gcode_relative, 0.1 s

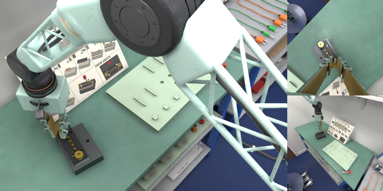R 880 164 125, 1 0 -100, 80 61 0, 21. Camera 294 377 1041, 42 -44 -79, -72 -69 0

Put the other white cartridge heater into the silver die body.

G91 G1 X0.7 Y-7.8 Z6.1
